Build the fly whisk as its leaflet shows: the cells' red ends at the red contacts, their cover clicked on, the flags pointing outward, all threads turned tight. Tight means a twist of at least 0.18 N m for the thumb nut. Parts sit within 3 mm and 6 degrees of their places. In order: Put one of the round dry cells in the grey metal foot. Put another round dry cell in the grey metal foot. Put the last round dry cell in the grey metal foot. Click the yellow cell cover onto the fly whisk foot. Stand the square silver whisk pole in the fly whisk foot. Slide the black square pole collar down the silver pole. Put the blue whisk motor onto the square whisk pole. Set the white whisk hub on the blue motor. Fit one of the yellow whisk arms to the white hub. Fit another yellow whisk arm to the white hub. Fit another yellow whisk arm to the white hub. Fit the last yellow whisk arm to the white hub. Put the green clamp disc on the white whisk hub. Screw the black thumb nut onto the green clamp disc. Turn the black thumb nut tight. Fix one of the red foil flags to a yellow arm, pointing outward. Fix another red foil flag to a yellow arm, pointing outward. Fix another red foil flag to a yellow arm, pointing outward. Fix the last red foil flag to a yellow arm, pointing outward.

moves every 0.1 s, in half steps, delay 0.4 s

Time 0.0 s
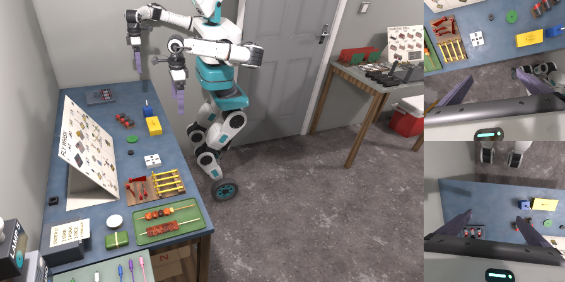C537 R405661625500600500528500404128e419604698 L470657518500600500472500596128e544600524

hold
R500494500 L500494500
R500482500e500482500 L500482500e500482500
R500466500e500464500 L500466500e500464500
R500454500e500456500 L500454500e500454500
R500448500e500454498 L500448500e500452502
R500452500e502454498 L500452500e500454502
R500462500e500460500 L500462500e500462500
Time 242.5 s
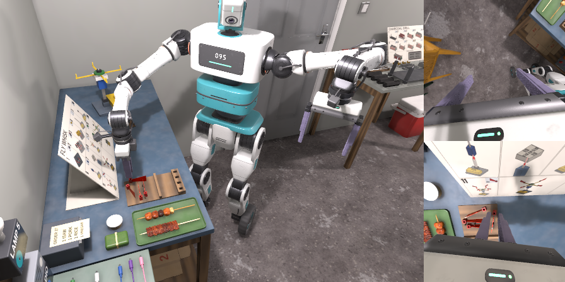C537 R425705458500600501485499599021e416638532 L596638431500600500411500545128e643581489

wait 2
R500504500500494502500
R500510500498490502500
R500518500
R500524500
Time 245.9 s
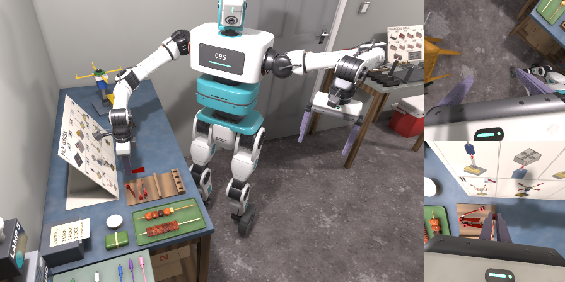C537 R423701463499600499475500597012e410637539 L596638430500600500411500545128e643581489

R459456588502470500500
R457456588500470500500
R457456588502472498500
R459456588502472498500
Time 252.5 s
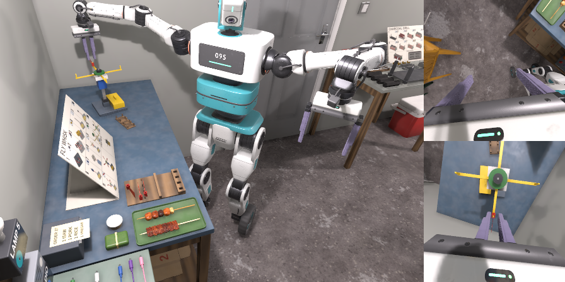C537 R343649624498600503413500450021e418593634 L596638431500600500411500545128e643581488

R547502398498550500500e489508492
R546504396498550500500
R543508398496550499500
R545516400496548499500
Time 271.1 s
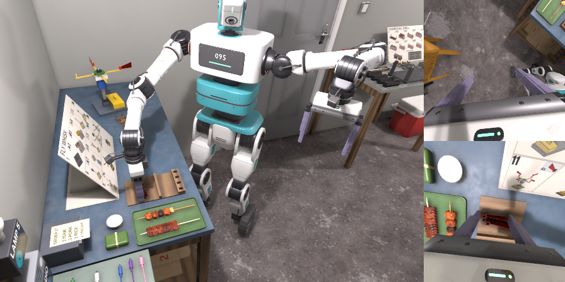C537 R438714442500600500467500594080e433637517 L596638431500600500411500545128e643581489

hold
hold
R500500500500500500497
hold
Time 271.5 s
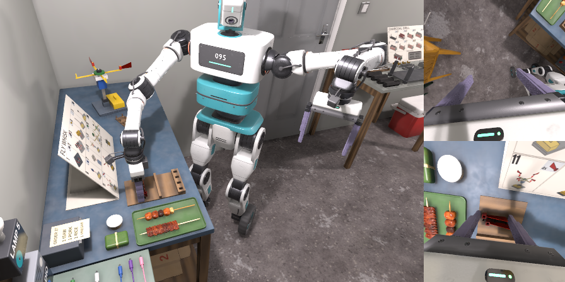C537 R438714442500600499467501594080e433637517 L596638431500600500411500545128e643581489

R500500500500500500497
hold
R500500500500500500497
hold
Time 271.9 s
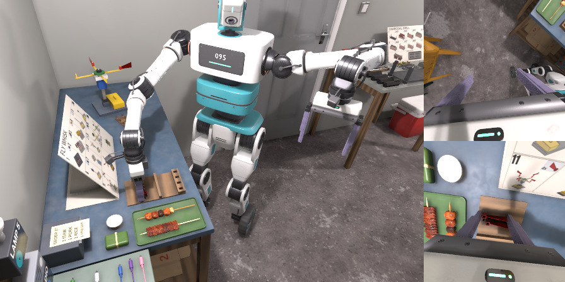C537 R438714442500600499467501594074e433637517 L596638431500600500411500545128e643581489

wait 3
R500476500
R500454502
R492442509500496500500
R482444521502492500500
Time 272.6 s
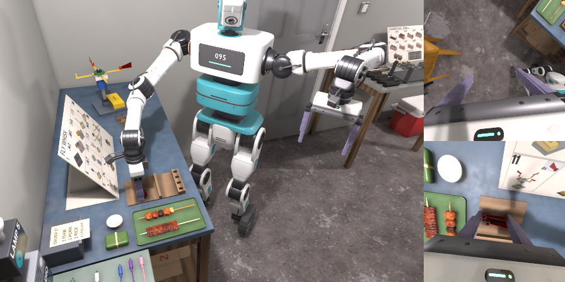C537 R438714442500600499467501594070e433637517 L596638431500600500411500545128e643581489

R469446539500486500500
R458448556500480498500
R448452570502476498500
R445454576502472498500
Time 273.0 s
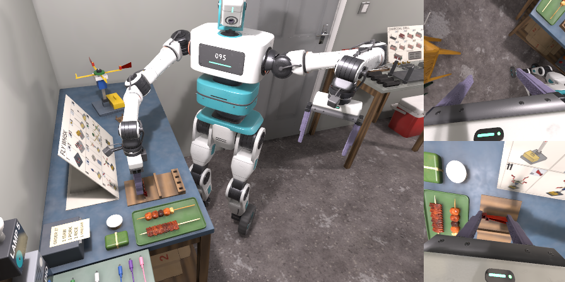C537 R436702445500600500464500593070e427634520 L596638431500600500411500545128e643581489

R442454578500472500500
R440454577500472500500
R440454579502472498500
R442454580502472498500
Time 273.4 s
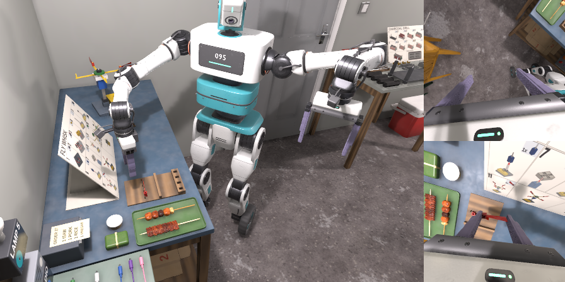C537 R425691459500600499448501585070e412631533 L596638431500600500411500545128e643582489

R442454578502472500500
R440454577502470500500
R440452577500470498500
R440452579502472498500
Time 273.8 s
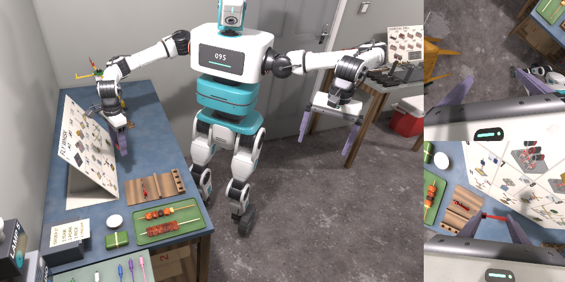C537 R412681476500600499431501572070e401627550 L596638431500600500411500545128e643582489

R440454577502472500500
R442454578500472500500
R442454580500472500500
R442454578502472500500
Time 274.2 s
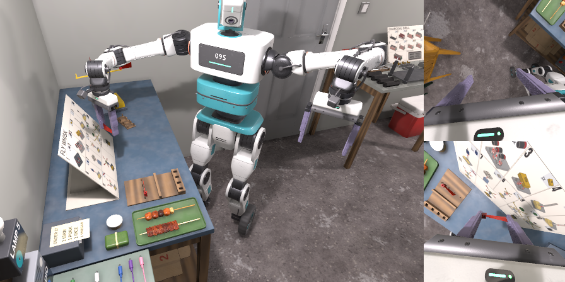C537 R400672491501600499418501557070e396622563 L596638431500600500411500545128e643582489

R440454577502472500500
R440454577500472500500
R440458581502472500500
R438464581502470500500
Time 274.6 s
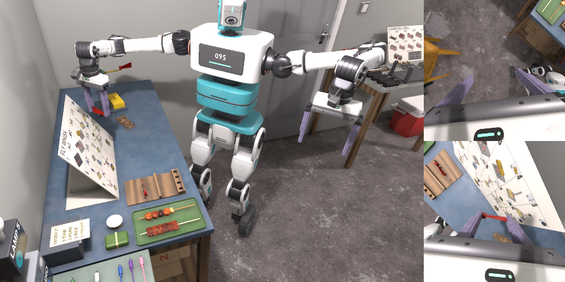C537 R385660511501600499406501535070e393615583 L596638431500600500411500545128e643582489

R436476583500468500500
R435486584500468500500
R435492586502468500500
R435494586502468500500
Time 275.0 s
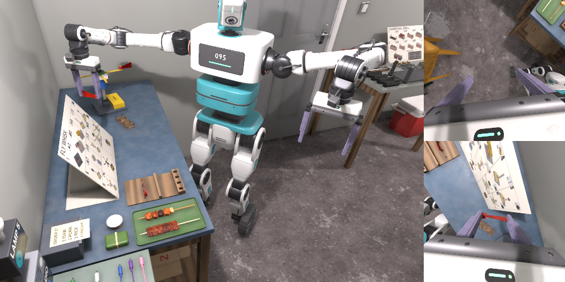C537 R371651528501600499401501514070e395610595 L596638431500600500411500545128e643582489

R435496586502468500500
R435496586502468500500
R435496586502468500500
R435496586500468502500
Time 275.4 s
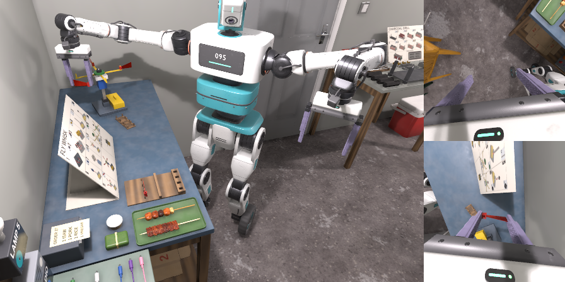C537 R357648547502600500401502489070e397607604 L596638431500600500411500545128e643582489

R435496584500468502500
R436498583502470502500
R441506573502472502500
R451516561502476502500
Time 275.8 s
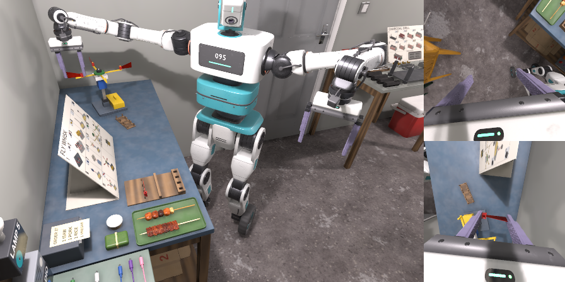C537 R342647567502600500406502466070e399606607 L596638430500600500411500545128e643582489

R467528539502484502500
R481534519502492502500
R491524507
R498508502
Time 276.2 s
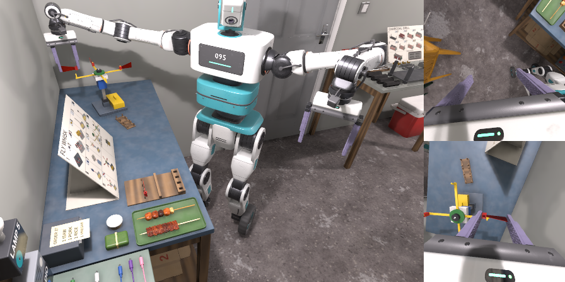C537 R330649583502600500415502447070e397606601 L596638431500600500411500545128e643582489

hold
hold
hold
hold
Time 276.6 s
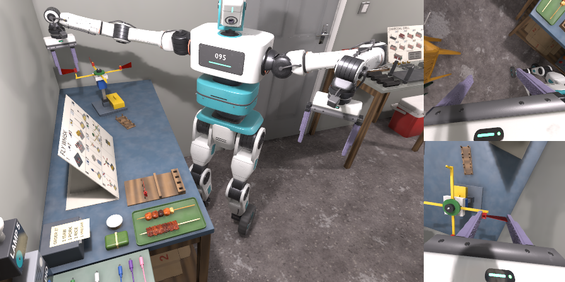C537 R327654586502600501417502444070e397607602 L596638431500600500411500545128e643581489

hold
R498500500
R496502499498500502500
R498508500
R500514502
R500516500
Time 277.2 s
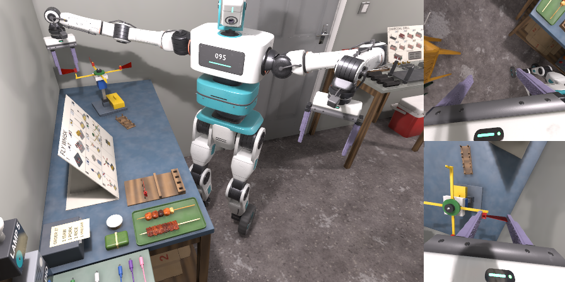C537 R327654586501600501417501444070e397607601 L596638431500600500411500545128e643581489

R500516500
R500518500
R500520500
R500516500
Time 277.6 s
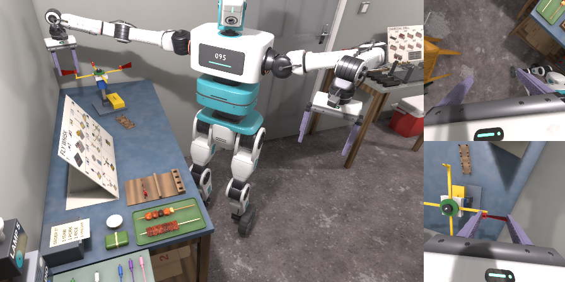C537 R327656586501600500417500444070e397607603 L596638431500600500411500545128e643581489

R500512500
R500506500
R500502500
hold
